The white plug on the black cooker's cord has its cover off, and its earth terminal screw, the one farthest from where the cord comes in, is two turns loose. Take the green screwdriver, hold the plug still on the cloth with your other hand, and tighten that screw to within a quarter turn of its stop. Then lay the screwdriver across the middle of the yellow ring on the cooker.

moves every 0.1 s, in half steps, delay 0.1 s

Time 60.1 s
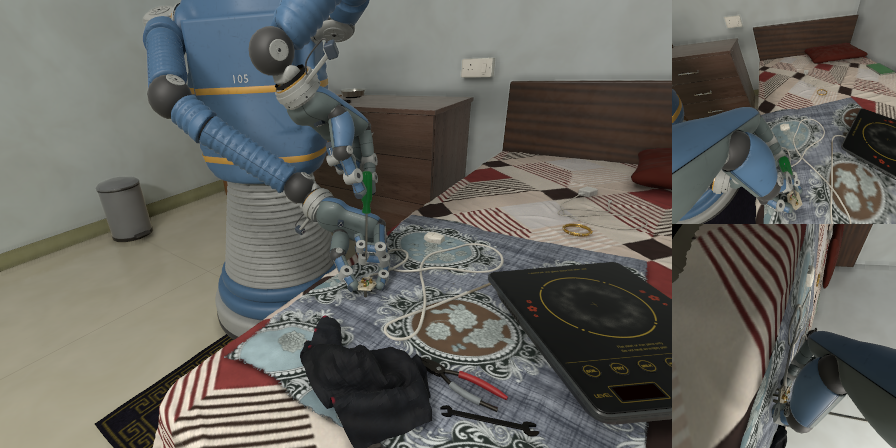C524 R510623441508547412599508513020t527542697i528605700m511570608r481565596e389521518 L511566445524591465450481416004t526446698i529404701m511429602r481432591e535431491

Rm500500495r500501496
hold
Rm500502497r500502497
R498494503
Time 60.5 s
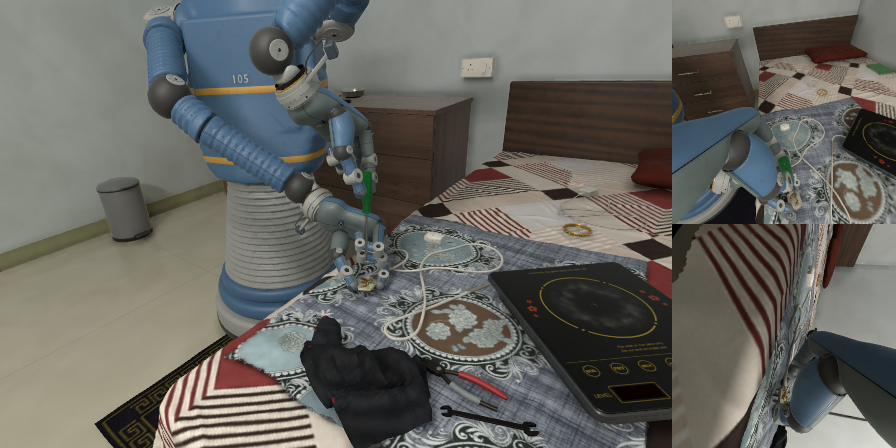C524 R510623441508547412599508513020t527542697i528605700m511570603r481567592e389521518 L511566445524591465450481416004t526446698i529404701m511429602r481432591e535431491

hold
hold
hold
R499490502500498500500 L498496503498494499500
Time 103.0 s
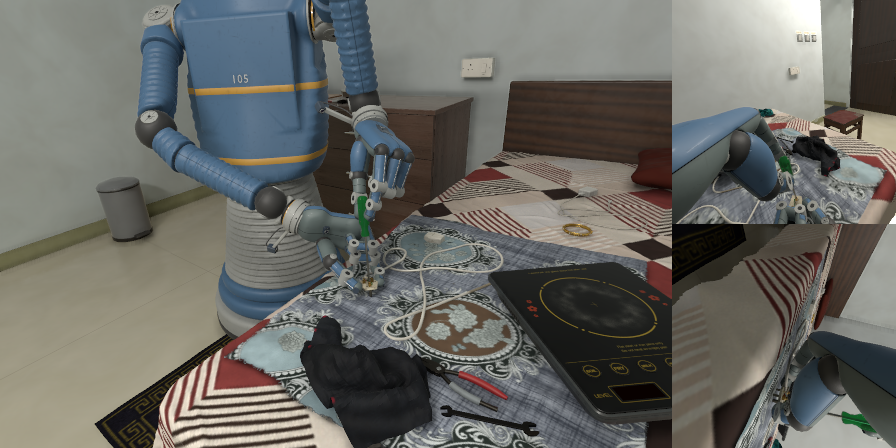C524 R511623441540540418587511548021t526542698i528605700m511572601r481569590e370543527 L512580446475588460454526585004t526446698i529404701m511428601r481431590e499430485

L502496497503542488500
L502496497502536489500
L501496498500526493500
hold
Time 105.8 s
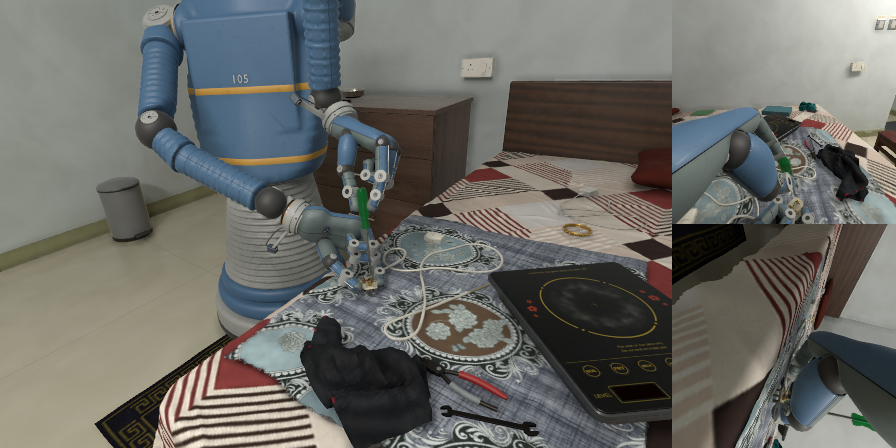C524 R511623441540539417587511548021t526542698i528605700m511572601r481569590e370543527 L511576448490584447412518545005t525447698i529405701m511428601r481431590e494425488

L491494504499452513500
L491494504498452515500
L491494504496454514500
L491494504499454513500
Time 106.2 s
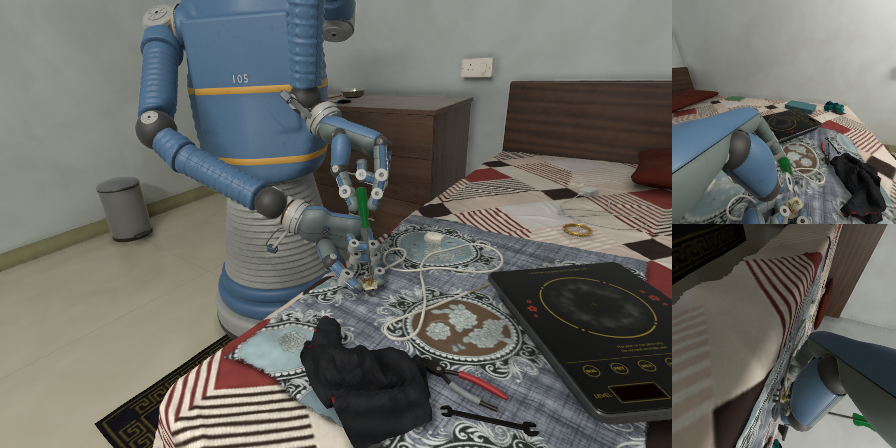C524 R511623441540540417587511548021t526542698i528605700m511572601r481569590e370543527 L511576449499583444402511519005t525447698i529405701m511428601r481431590e492423489

L492494502499454513500
L492494502499452513500
L492494502499452513500
L492496502497452512500
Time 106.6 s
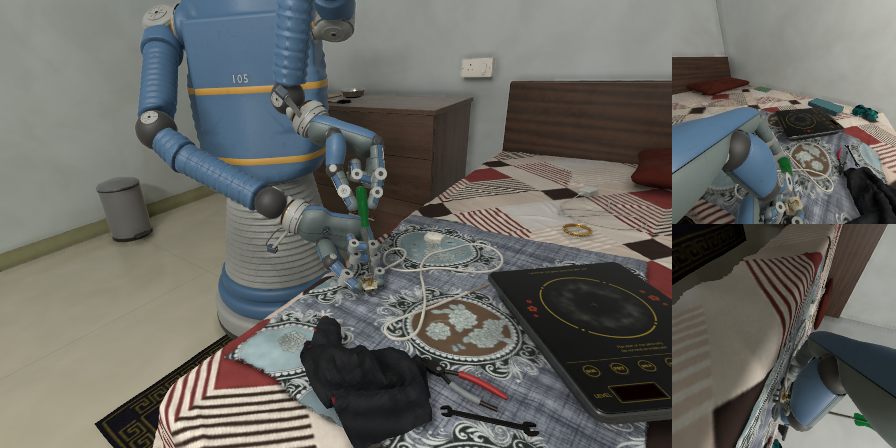C524 R511623441540540417587511548021t526542698i528605700m511572601r481569590e370543527 L510575449508583444400504492005t525447698i529405701m511428601r481431590e493422490

L491496499496452514500
L491496499496452514500
L492496498498452515500
L492496498498454515500
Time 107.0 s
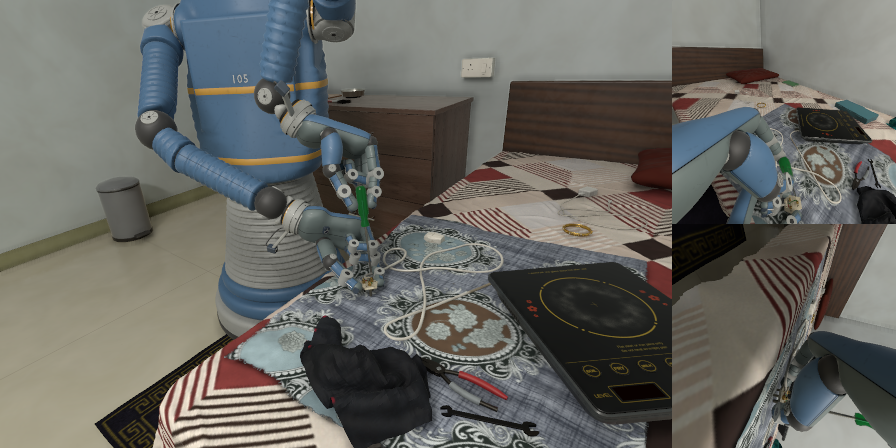C524 R510623441540540417587511548021t526542698i528605700m511572601r481569590e370543527 L509575449517583446406497465005t525447698i529405701m511428601r481431590e496422489

L493496496498454515500
L495496497497454512500t503488497i502512496
L495496497497452512500
L495496497496452514500
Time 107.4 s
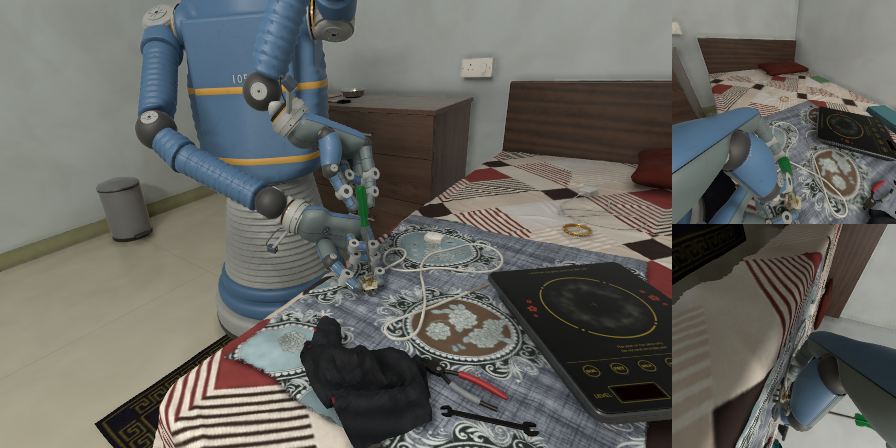C524 R511623441540540418587511548021t526542698i528605700m511572601r481569590e370543527 L509575449525584451420490441005t526447698i529405700m511428601r481431590e502424488

L493496496496452514500
L495496497496452514500
L495496497496452514500
L496496495496452514500
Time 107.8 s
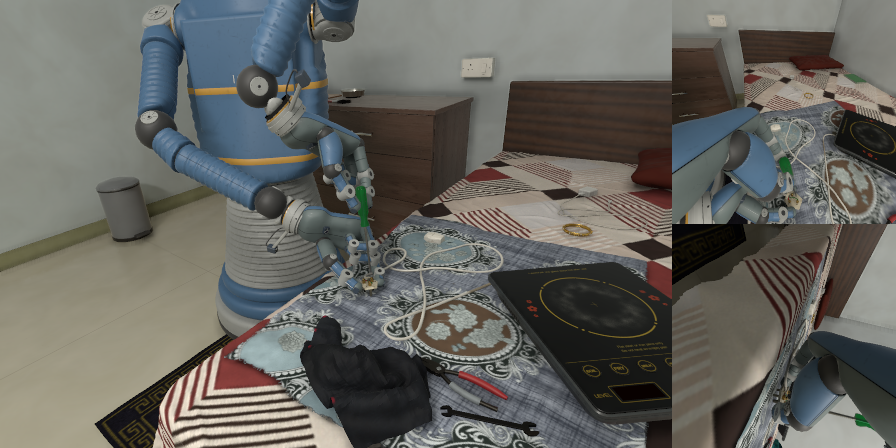C524 R511623441540540418587511548021t526542698i528605700m511572601r481569590e370543527 L508575448531585458440483422005t527447698i529405700m511428601r481431590e508427487

L498494496497452512500
L496494495496452514500
L496494495496452514500
L498496496496454514500
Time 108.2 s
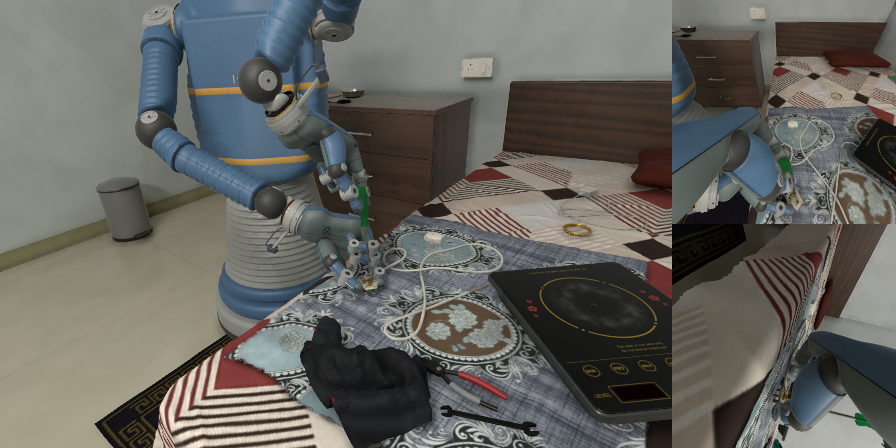C524 R511623441540540418587511548021t526542698i528605700m511572601r481569590e370543527 L508575448536587466465479409005t527447698i529405700m511428601r481431590e514430487

L499496497496452514500
L499496497497452512500
L499496497497452512500
L499496497496452514500
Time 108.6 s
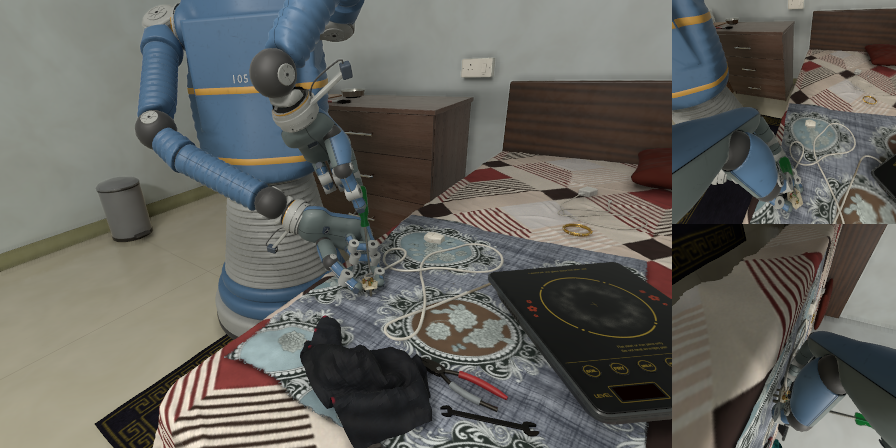C524 R511623441540540418587511548021t526542698i528605700m511572601r481569590e370543527 L508575448537589475493476403005t527447698i529405700m511428601r481431590e522433487

L501496498496454514500
L500494500496460511500
L499494502497468510500
hold
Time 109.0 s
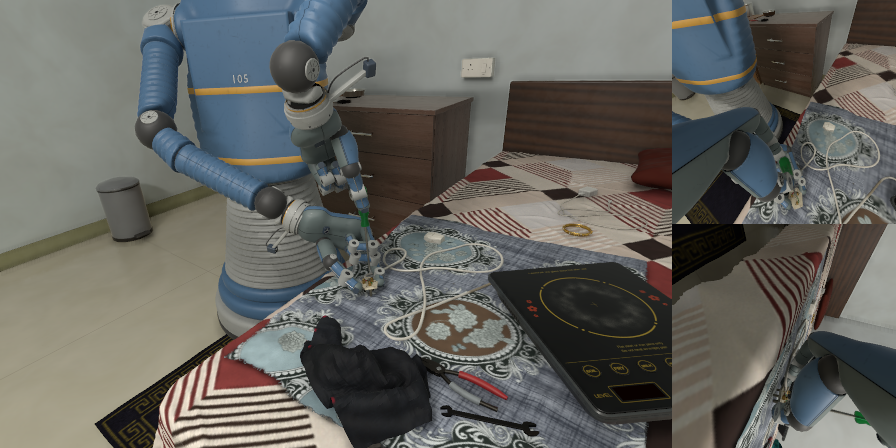C524 R511623441540540418587511548021t526542698i528605700m511572601r481569590e370543527 L508575448536592483519475405005t527447698i529405700m511428601r481431590e530435488

L499496502
hold
L499496502500500500500
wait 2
L497502505496498500500
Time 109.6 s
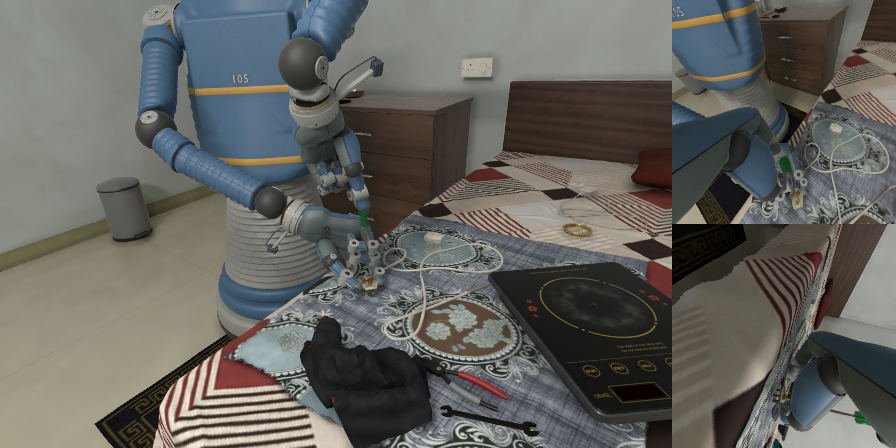C524 R511623441540540418587511548021t526542698i528605700m511572601r481569590e370543527 L508575448535592485525475406005t527447698i529405700m511428601r481431590e533436488

L498506508491496499500
L496514511487496499500
L496518511485496498500
L495518513485496498500
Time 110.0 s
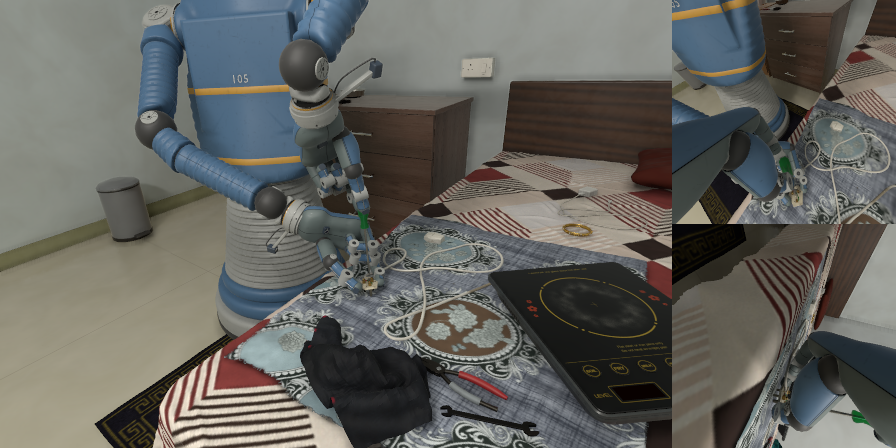C524 R511623441540540418587511548021t526542698i528605700m511572601r481569590e370543527 L508577448536591481526471408005t527447698i529405700m511428601r481431590e533435489

L495514509487496499500
L496506507
L497500505
hold
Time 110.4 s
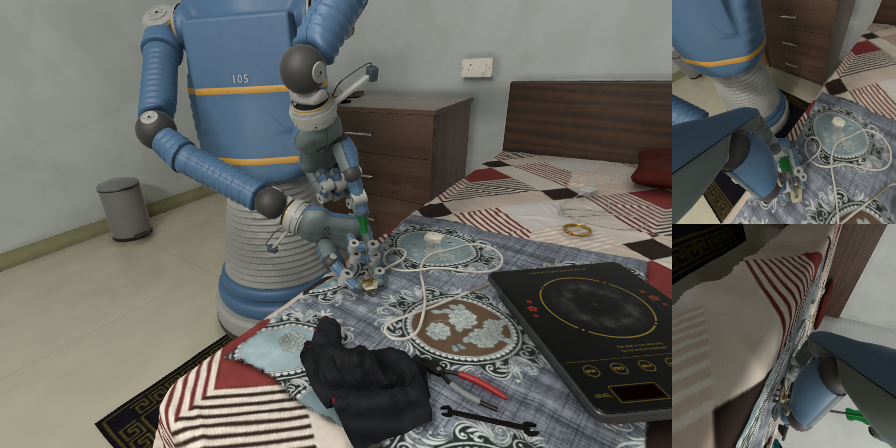C524 R511623441540540417587511548021t526542698i528605700m511572601r481569590e370543527 L507580449537589476528464411005t527447698i529405700m511428601r481431590e533433490

hold
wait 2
L499498502
hold
L500500500
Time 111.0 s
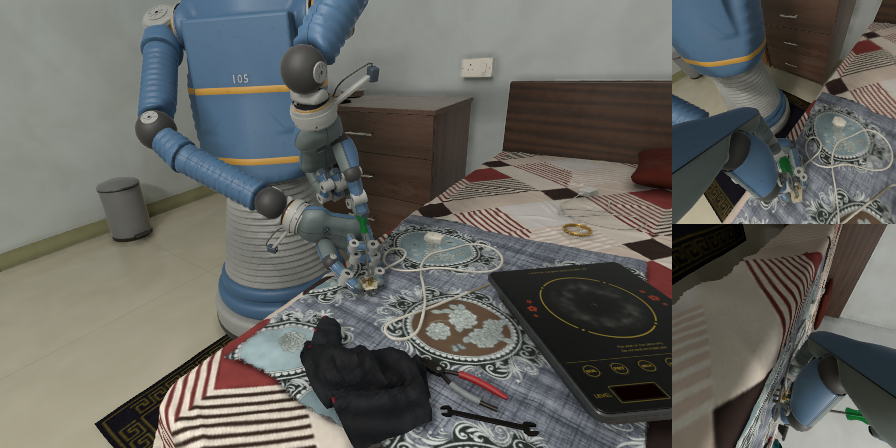C524 R511623441540540417587511548021t526542698i528605700m511572601r481569590e370543527 L507580449537590476528464411005t527447698i529405700m511428601r481431590e533433490

L500502500
hold
hold
hold
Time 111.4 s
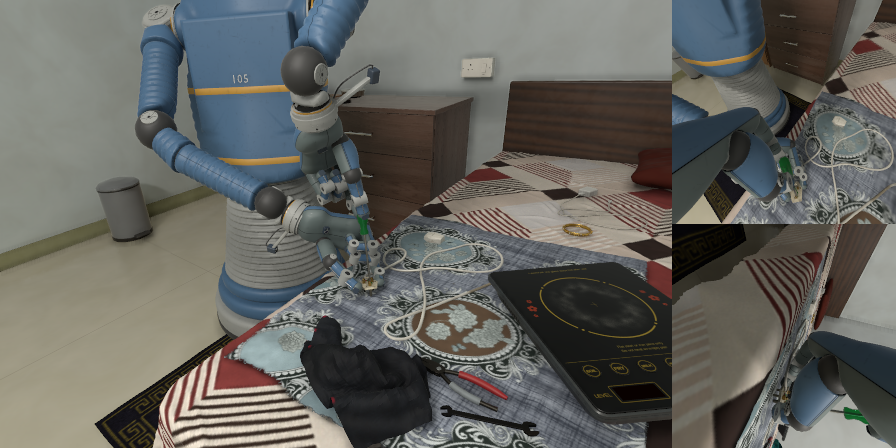C524 R511623441540540417587511548021t526542698i528605700m511572601r481569590e370543527 L507581449537590476528465411005t527447698i529405700m511428601r481431590e533433489

hold
L495496501
L491496499
L488496500
L488496500
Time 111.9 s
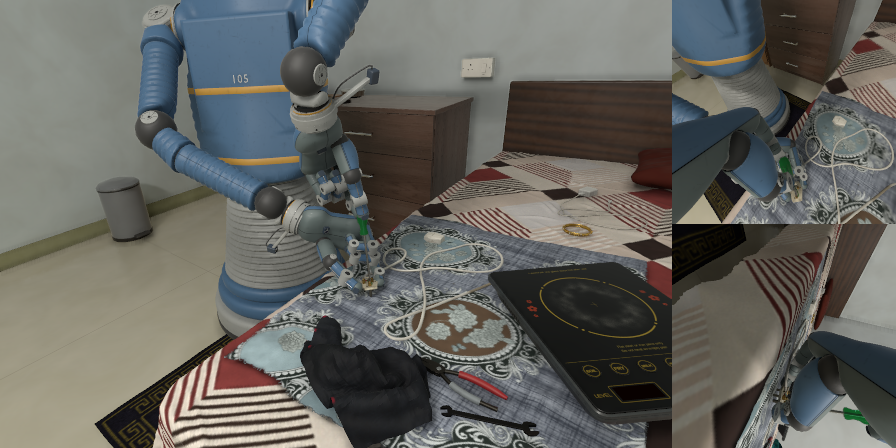C524 R511623441540540417587511548021t526542698i528605700m511572601r481569590e370543527 L507581449537590476528465411005t527447698i529405700m511428601r481431590e533433489

L488496500
L488496500
Lt500487497
L495494501
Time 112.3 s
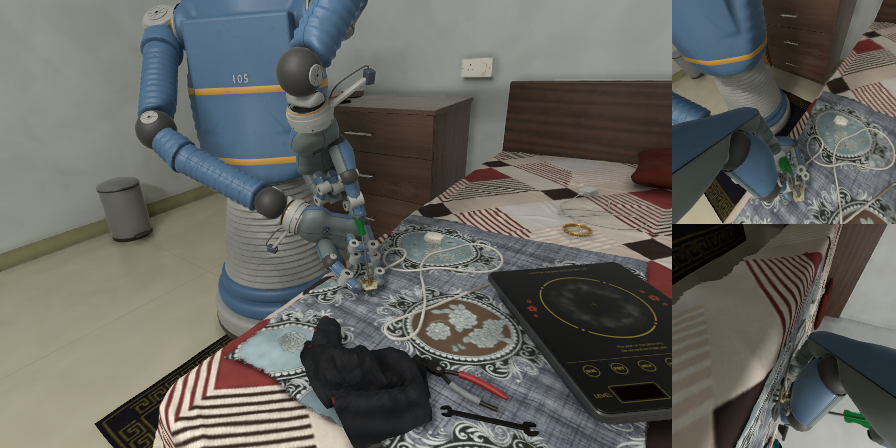C524 R511623441540540417587511548021t526542698i528605700m511572601r481569590e370543527 L505581448537590476528465411005t527447698i529405700m511428601r481431590e531434489

L496494502
hold
hold
hold
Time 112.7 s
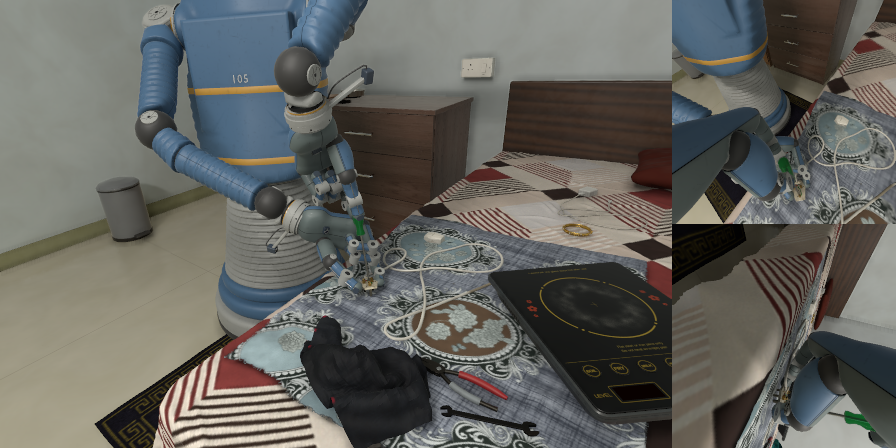C524 R511623441540540417587511548021t526542698i528605700m511572601r481569590e370543527 L505581448537590476528464411005t527447698i529405700m511428601r481431590e531434489

hold
L502494504
L509492505498500499500
L512492507
L515494506
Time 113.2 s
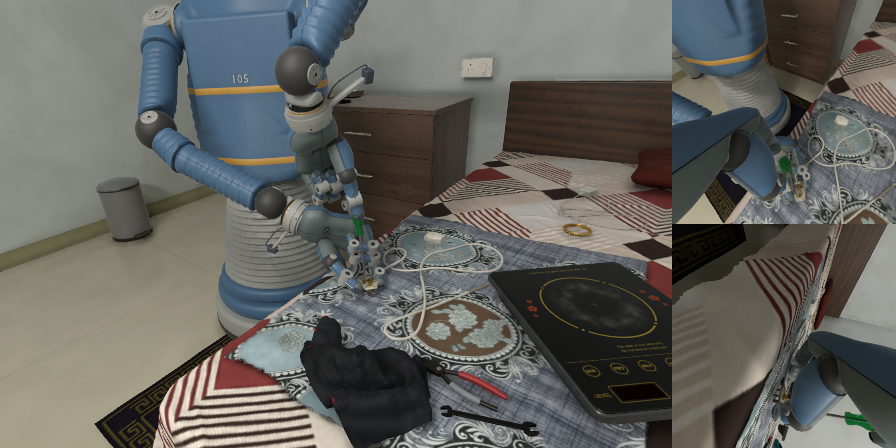C524 R511623441540540418587511548021t526542698i528605700m511572601r481569590e370543527 L505580448537590476528464411005t526447698i529405700m511428601r481431590e532433489

L510496506498500499500
hold
hold
hold
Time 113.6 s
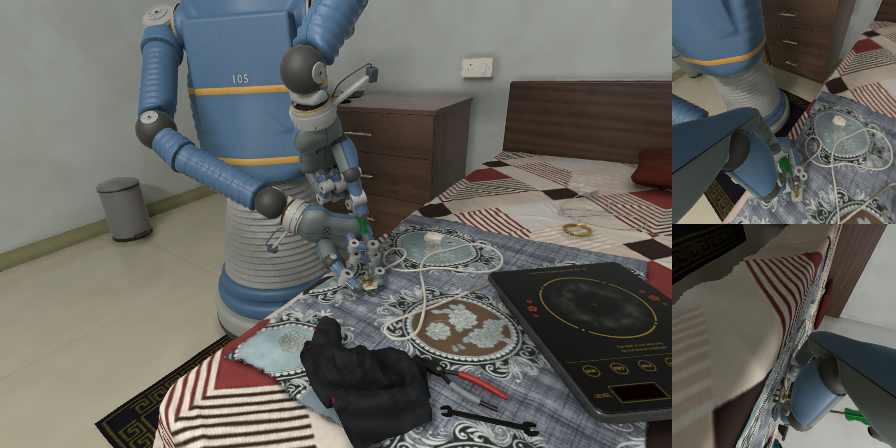C524 R511623441540540418587511548021t526542698i528605700m511572601r481569590e370543527 L507580449537589475528463411005t526447698i529405700m511428601r481431590e533432490

L499496502
L500498500
hold
L500500500
hold
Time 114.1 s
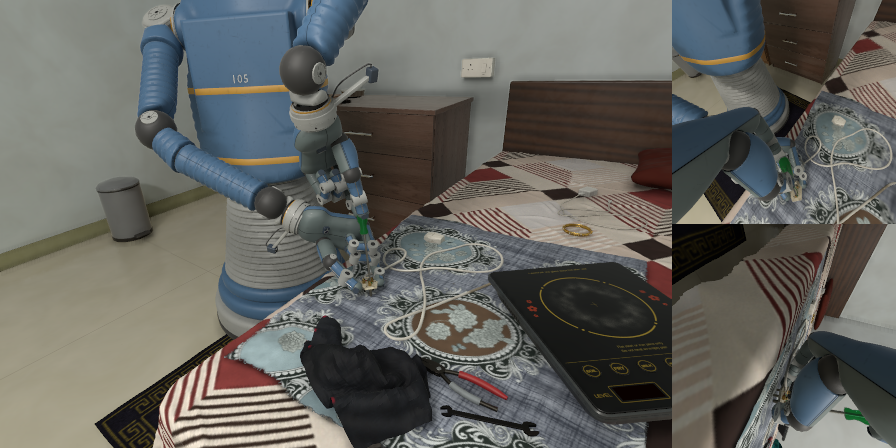C524 R511623441540540417587511548021t526542698i528605700m511572601r481569590e370543527 L507580449538589475528463411005t526447698i529405700m511428601r481431590e533433490

hold
hold
hold
L497498501
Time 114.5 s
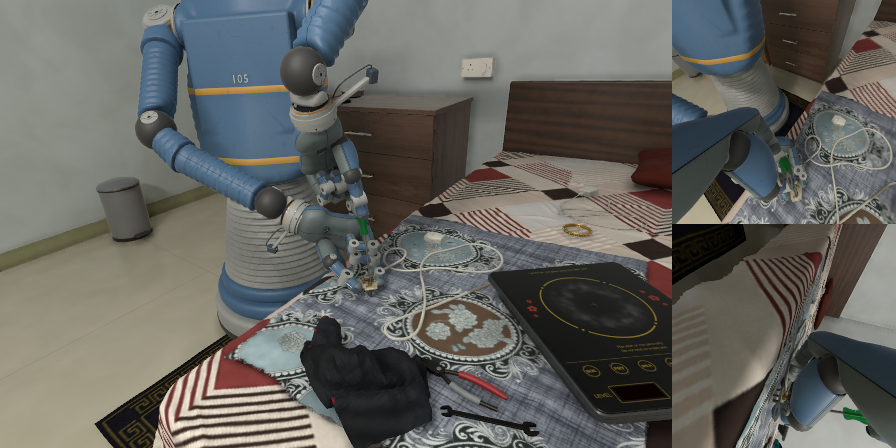C524 R511623441540540418587511548021t526542698i528605700m511572601r481569590e370543527 L507581449538589475528463411005t526447698i529405700m511428601r481431590e533433489

L495498501
L493498500
L491496499
L491496499
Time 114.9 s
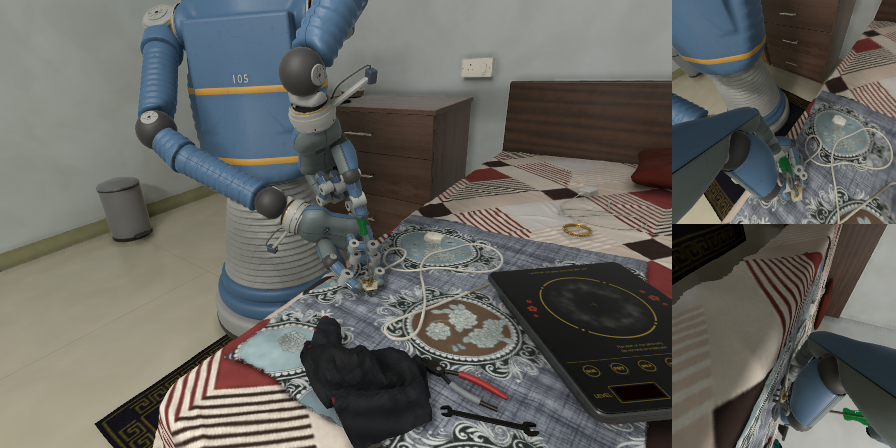C524 R511623441540540418587511548021t526542698i528605700m511572601r481569590e370543527 L507581449538589475528463411005t526447698i529405700m511428601r481431590e532433489

L489496498
L488498500
hold
L493496500
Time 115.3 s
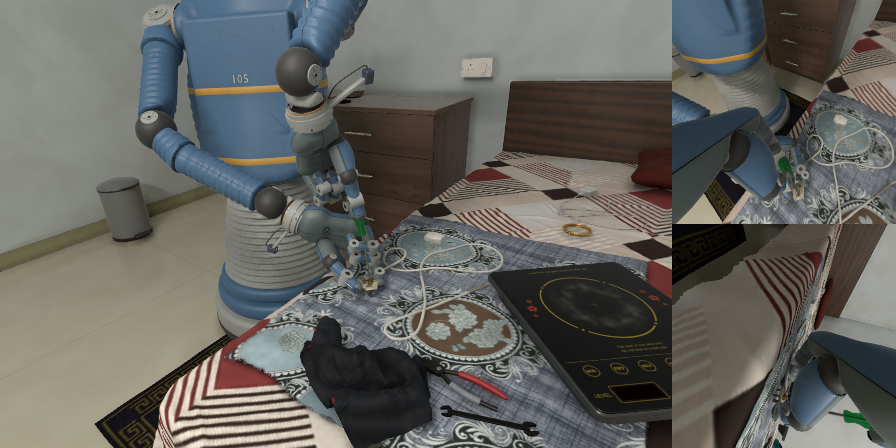C524 R511623441540540417587511548021t526542698i528605700m511572601r481569590e370543527 L505581448538589475528463411005t526447698i529405700m511428601r481431590e531433489

hold
hold
hold
L498496503
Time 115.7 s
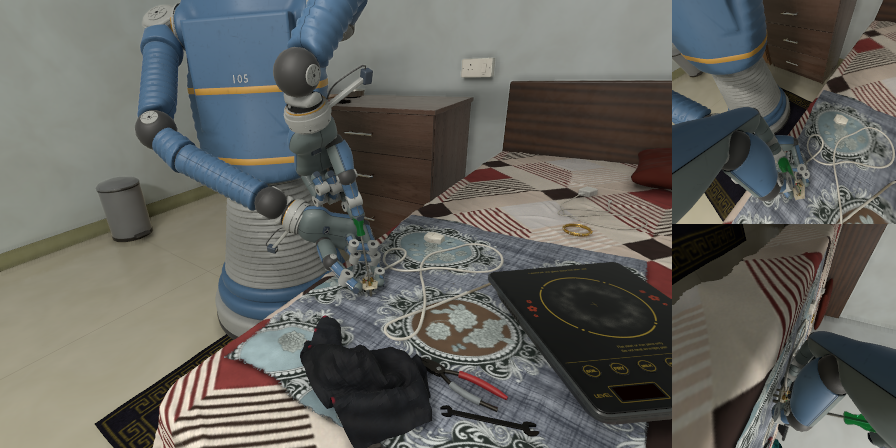C524 R511623441540540418587510548021t526542698i528605700m511572601r481569590e370543527 L505581448538589475528463411005t526447698i529405700m511428601r481431590e531433489

hold
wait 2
L506494497503500502500
L514494492509500505500
L521492484513500505500
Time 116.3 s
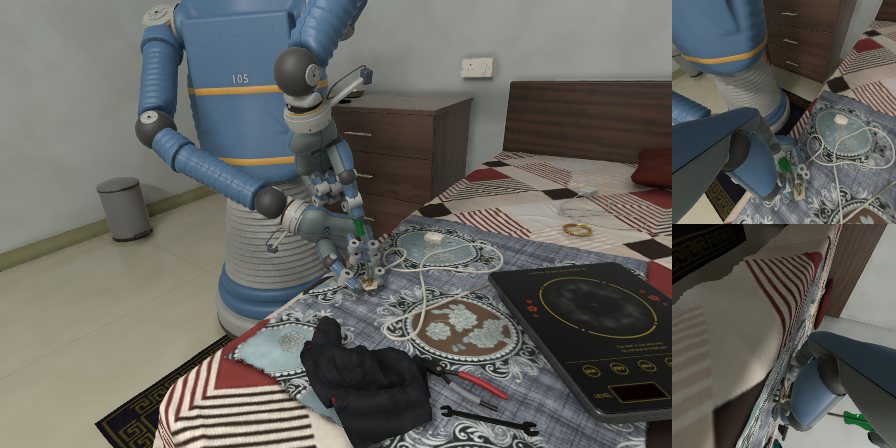C524 R511623441540540417587511548021t526542698i528605700m511572601r481569590e370543527 L505581448538589475528464411005t526447698i529405700m511428601r481431590e531433489

L521494484513500505500
L514494487
hold
hold
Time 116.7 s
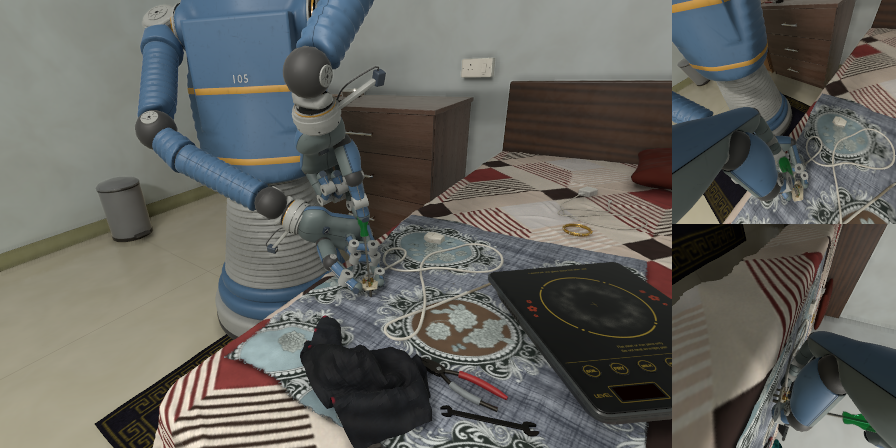C524 R511623441540540418587511548021t526542698i528605700m511572601r481569590e370543527 L508580446534592482529471409005t527447698i529405700m511428601r481431590e534438488

L501498503500502500500
hold
hold
L499498502
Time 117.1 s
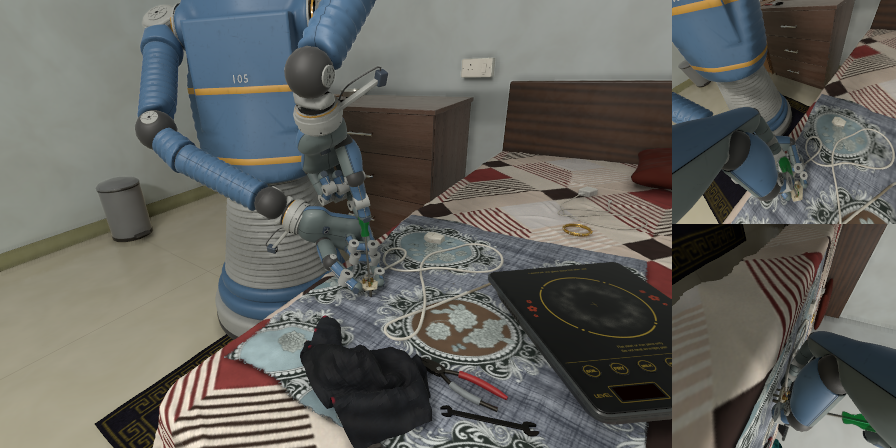C524 R511623441540540418587511548021t526542698i528605700m511572601r481569590e370543527 L508580445534592482529471409005t527447698i529405700m511428601r481431590e534438488

L499498502499504497500
L499498502500512496500
L500498504501522494500i502511497
L500500507501534491500
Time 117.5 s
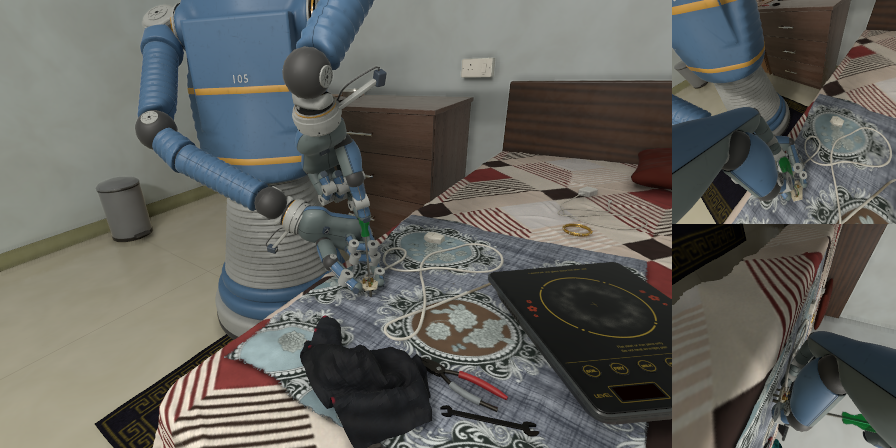C524 R511623441540540418587511548021t526542698i528605700m511572601r481569590e370543527 L508580445535592481525471408005t526447698i529405700m511428601r481431590e533438488

L499500509502542489500
L499500509501548487500
L499498509502550485500
L500500507502550485500
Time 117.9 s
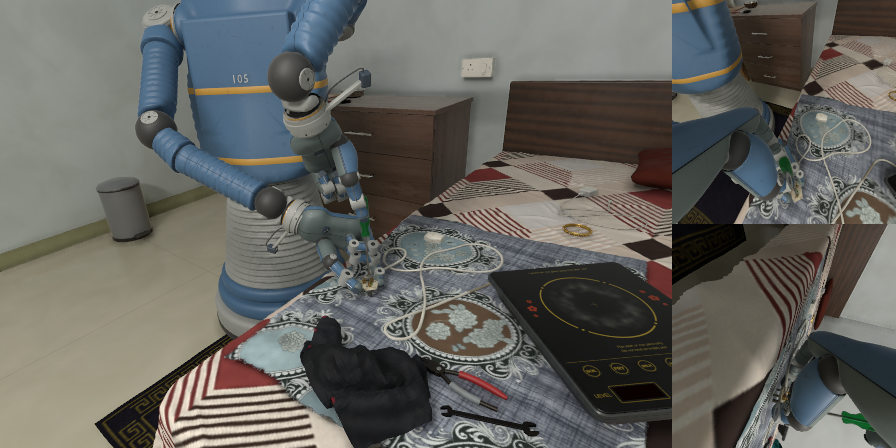C524 R511623441540540417587511548021t526542698i528605700m511572601r481569590e370543527 L508580446534590474502471404005t527447698i530405700m511428601r481431590e528436487

L500500507502550485500
L500498507501548487500
L502498508501548487500
L502498508503548488500
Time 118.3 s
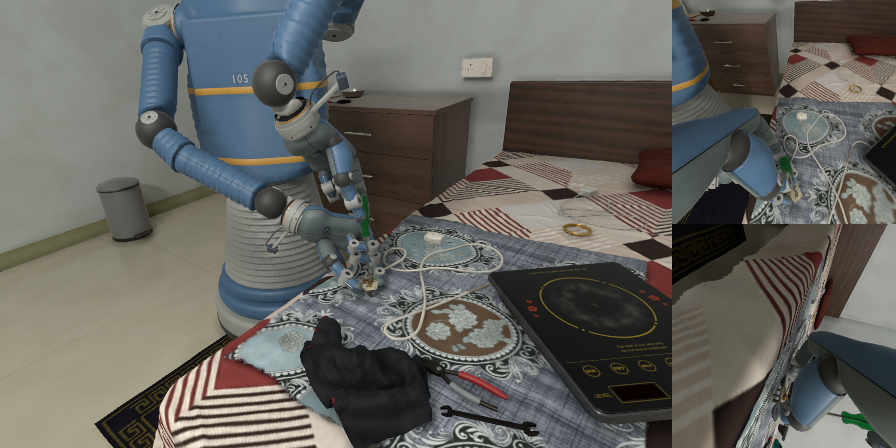C524 R511623441540540417587510548021t526542698i528605700m511572601r481569590e370543527 L508580446533588465474472408005t527447698i530405700m511428601r481431590e521433486

L502498508504550486500
L502498508504550486500t501487496
L502498508502548485500
L502498508502548485500
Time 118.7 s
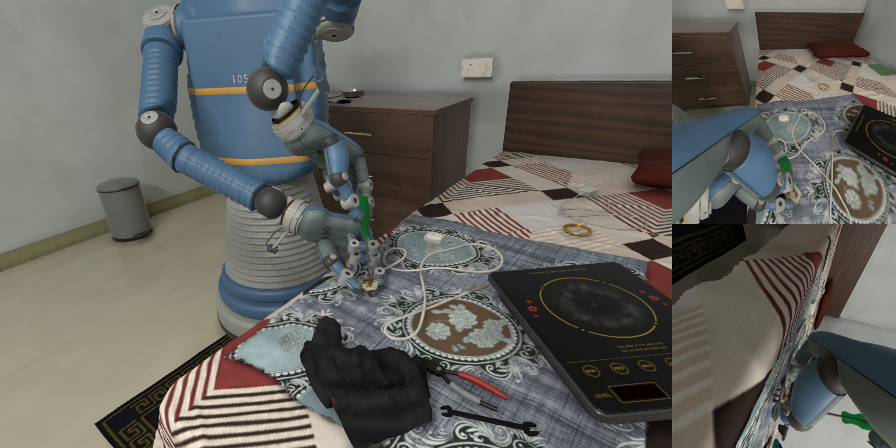C524 R511623441540540417587510548021t526542698i528605700m511572601r481569590e370543527 L509580447528586457447477418005t527447698i530404700m511428601r481431590e515430486

L503498506501548487500
L503498506503548488500
L504498505503548488500
L506498506504548486500
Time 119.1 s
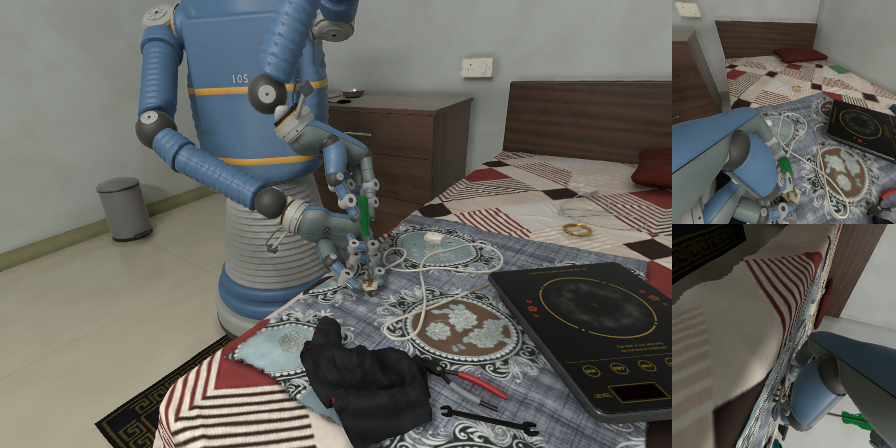C524 R511623441540540417587510548021t526542698i528605700m511572601r481569590e370543527 L509581447522584451426482436005t527447698i530404700m511428601r481431590e508427487

L504498505501548487500
L504496505501548487500
L504496505501548487500
L504496505504548486500
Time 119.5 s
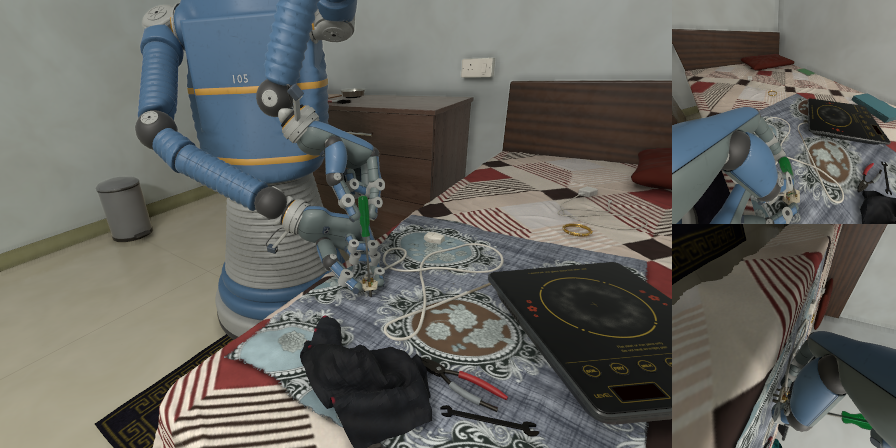C524 R511623441540540417587510548021t526542698i528605700m511572601r481569590e370543527 L510581447513583447410488459005t527447698i530404700m511428601r481431590e503425488

L504498505504548486500
L505498503502548485500
L505498503501548487500
L505496503501546487500
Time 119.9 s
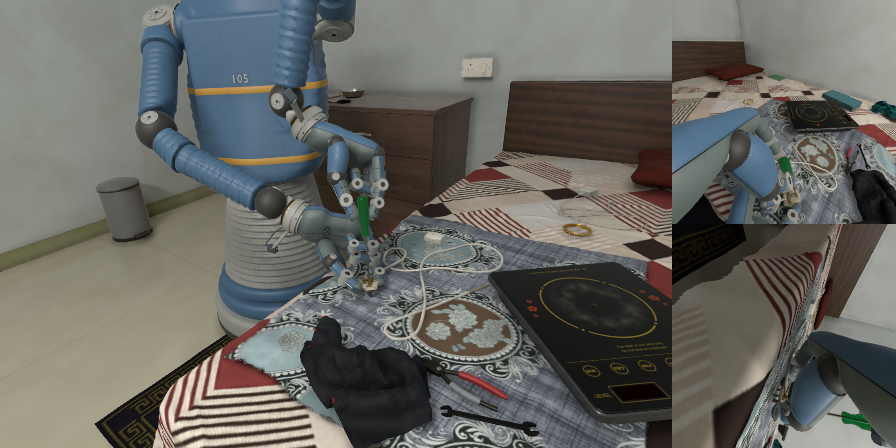C524 R511623441540540417587510548021t526542698i528605700m511572601r481569590e370543527 L510581447505584445401496485005t527447698i530405700m511428601r481431590e498424488

L505496503503546488500
L506496501501546487500
L506498501501548487500
L506498501501548487500
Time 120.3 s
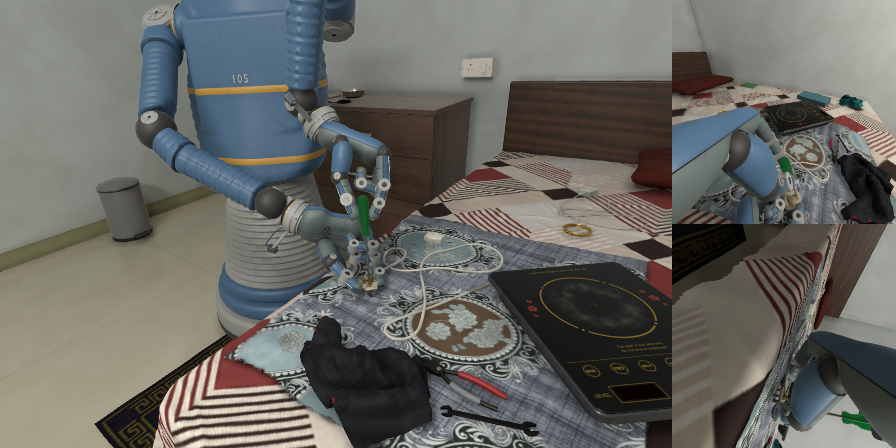C524 R511623441540540417587510548021t526542698i528605700m511572601r481569590e370543527 L511581447496584446401503512005t527447698i530404700m511428601r481431590e496424489

L506496501501548487500
L504496500501548487500
L505496499501548487500
L505496499501548487500
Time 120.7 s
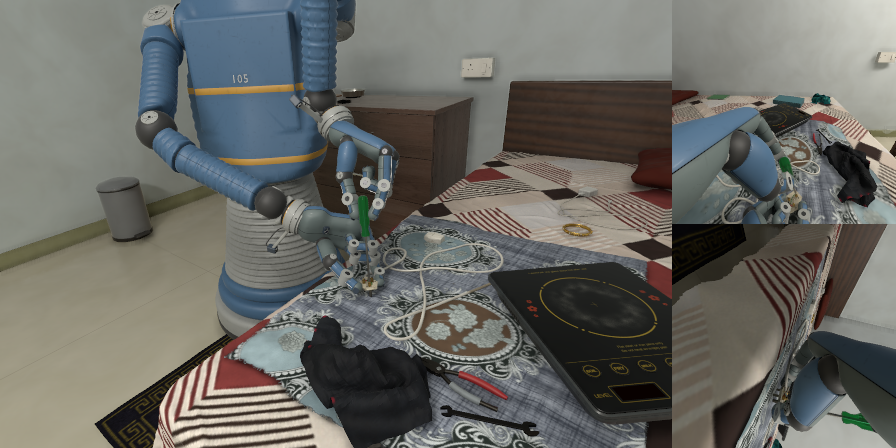C524 R511623441540540418587510548021t526542698i528605700m511572601r481569590e370543527 L511580447488585449408510539005t527447698i530405700m511428601r481431590e497425488

L504496498503546488500
L503498499503546488500
L503496499501548487500
L504496498501548487500
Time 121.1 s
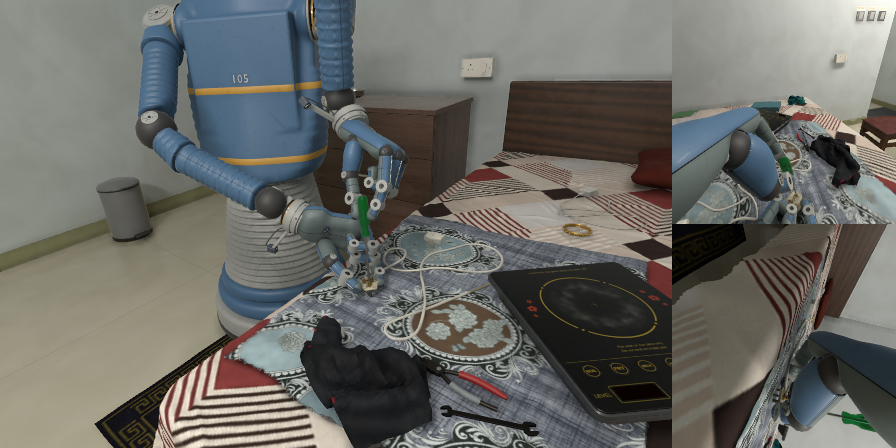C524 R511623441540540417587510548021t526542698i528605700m511572601r481569590e370543527 L512580447481587454423515562005t527447698i530405700m511428601r481431590e499426488

L504496498500544488500
L504496498501536491500
L501498498500526493500
hold
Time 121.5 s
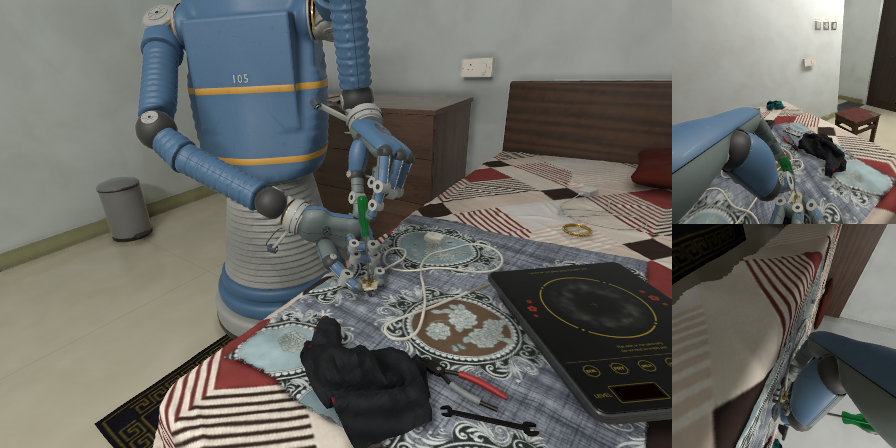C524 R511623441540540417587510548021t526542698i528605701m511572601r481569590e370543527 L512580447476588460441519578005t529447698i529405700m511428601r481431590e503426487

hold
hold
hold
hold
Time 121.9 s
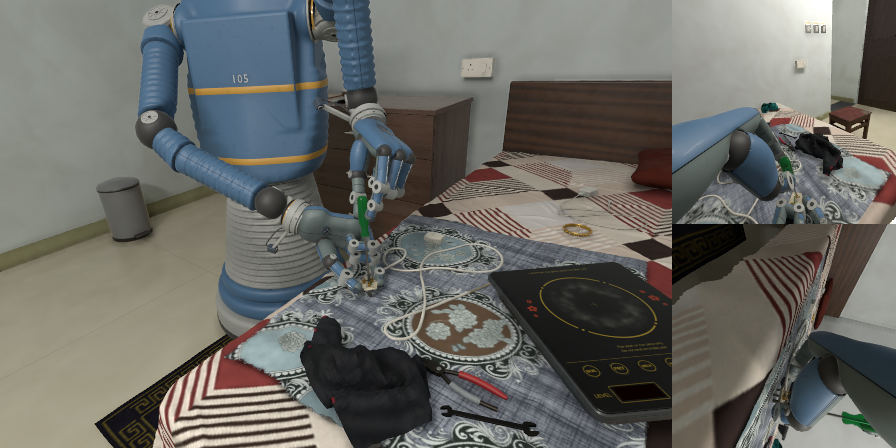C524 R510623441540540417587510547021t526542698i528605701m511572601r481569590e370543527 L512580446476589461445520581005t529447698i529405700m511428601r481431590e503427487

hold
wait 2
L498496503501494503500t497487496
L497494505501488503500
L498486508501488503500
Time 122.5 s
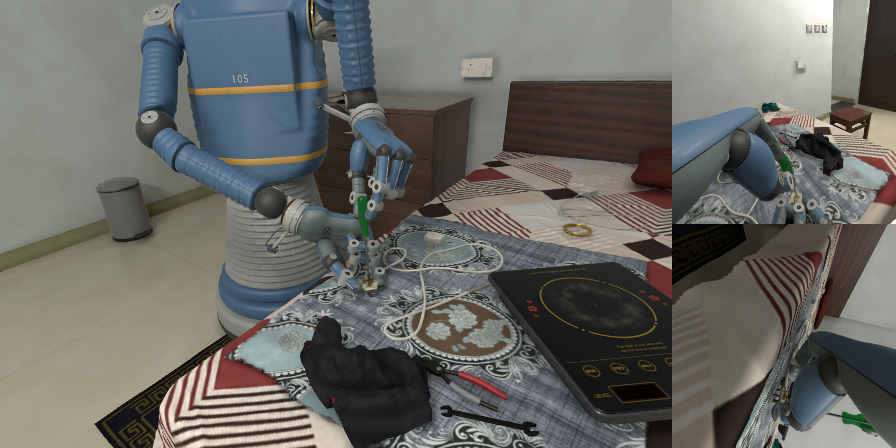C524 R511623441540540417587511548021t526542698i528605701m511572601r481569590e370543527 L512580446476589461443520580005t528447698i529405700m511428601r481431590e503427487

L497478510
L497462512
L500446512
Rt501506498i501494498m500500503r500498503 L513434505506504494500
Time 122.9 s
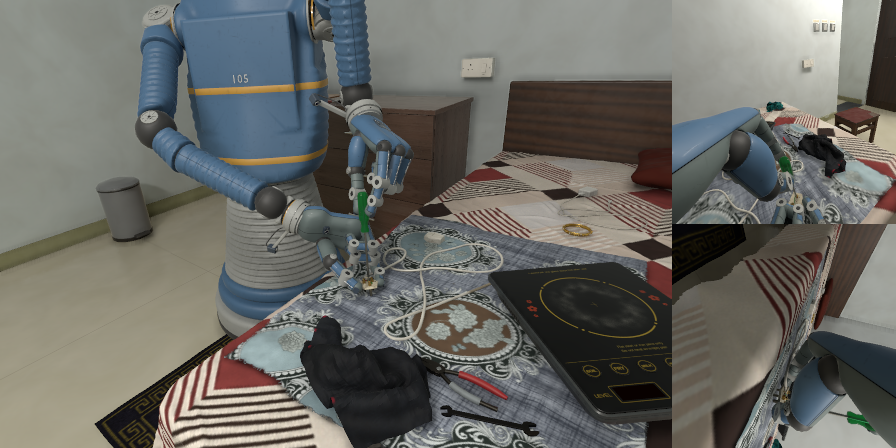C524 R511623441540540417587511548021t526542698i528605701m511572601r481569590e370543527 L512577448477588460440519577004t526446698i529404701m511428601r481431590e502424488

Rt501497499i500505499m500499507r500498508 L528430491512510486500
Rt501490500i499512499m500496513r500496514 L546442476520516477500
Rt500489500i498513499m499499514r500497513 L561454462525518468500
Ri498510500r500499508 L570468455526520462500t502488497
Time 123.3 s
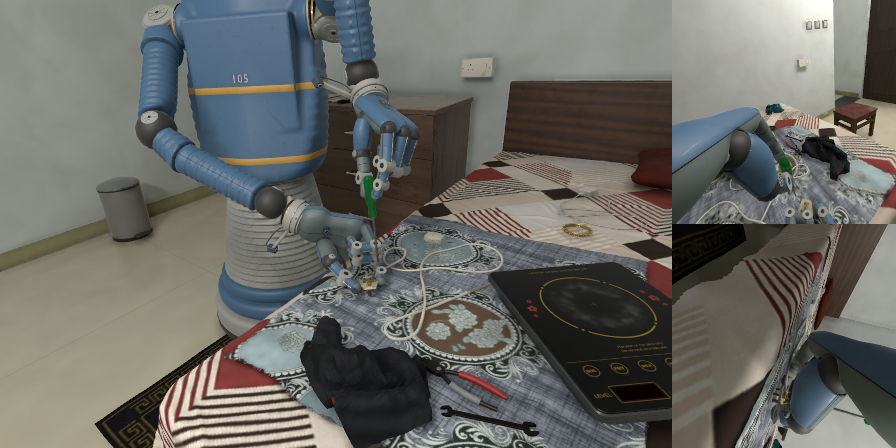C524 R511623441540539417587511548029t527537698i527613700m511569612r481565601e370543527 L517568446481593467446518582004t525446698i529404701m511428601r481431590e501411496

Rt500497500i499504500m499502505r500500503 L573476450526520459500
Ri500500501m500501503 L575482451524520458500
R499492506i500498500m500500502 L573488450522520457500
R495484513 L572494451519520455500
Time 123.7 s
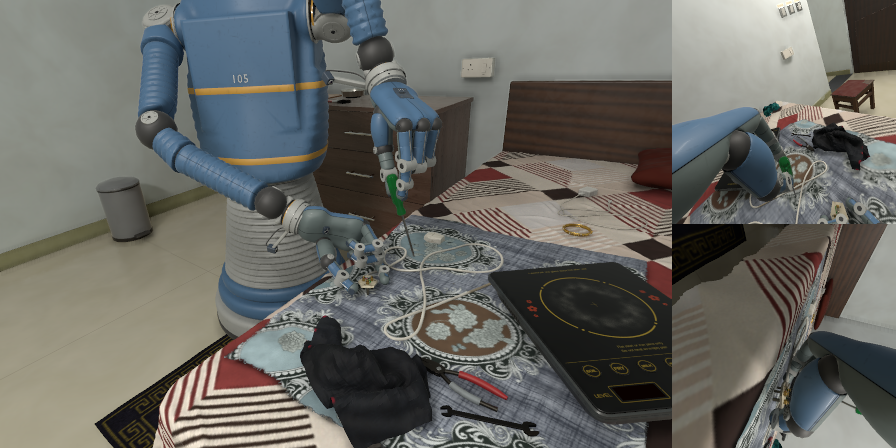C524 R511623441540540417587511548038t527531698i526620700m511570619r481565606e370543527 L530566439498599483459514590004t525446698i529404701m511428601r481431590e494404502

R490476525 L569498452516520456500e415554472
R482464538 L568504454514522455500
R473454554e472392433 L568510454514522455500
R464448570 L570516455514522452500
